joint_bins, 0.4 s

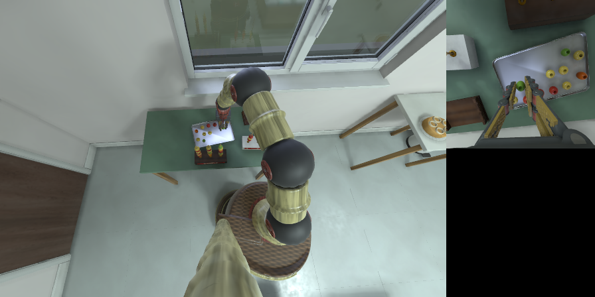R joints -29 40 38 75 0 27 21, 563 301 100, 1 0 -100, -16 99 0, 21. Torso joints 378. Base. Camera 35 208 1083, 35 6 -93, 18 -98 0

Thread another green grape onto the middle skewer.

140 89 127 156 128 140 116 36 128 128 128 128
